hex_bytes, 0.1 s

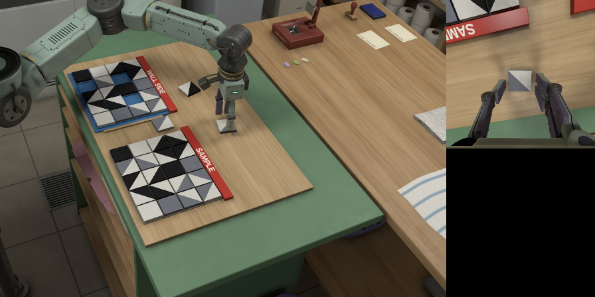R 87 1028 1160, 0 100 0, -25 0 97, 56. Base. Camera 1081, 5 70 71, 100 -8 0

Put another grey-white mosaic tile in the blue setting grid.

7FC7FE80380080080087B800800800
